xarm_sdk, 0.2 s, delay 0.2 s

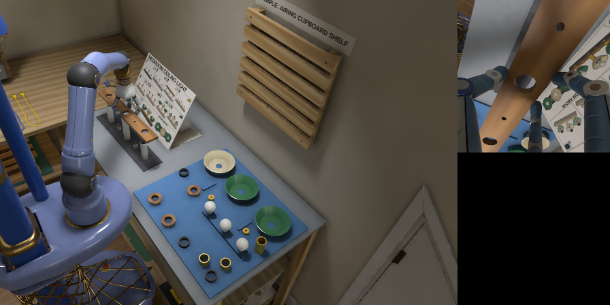R 389 353 181, 0 -1 -100, 100 7 0, 61, tips 0 -47 146, 29 20 145, -27 20 145. Base. Camera -52 -881 1200, 46 54 -70, 81 -58 8
arm.set_servo_cartesian([389.4, 352.8, 181.2, -179.9, 0.8, 94.2])
arm.set_gripper_position(366)
arm.move_thumb(0.0, -47.2, 146.4)
arm.move_index(28.6, 19.8, 145.5)
arm.move_middle(-27.2, 20.1, 145.3)
base.move(0.0, 0.0, 0.0)

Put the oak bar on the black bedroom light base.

arm.set_servo_cartesian([389.1, 378.0, 158.8, -180.0, 0.3, 94.3])
arm.set_gripper_position(280)
arm.move_thumb(0.0, -34.8, 144.5)
arm.move_index(25.6, 12.8, 143.4)
arm.move_middle(-23.2, 10.1, 143.3)
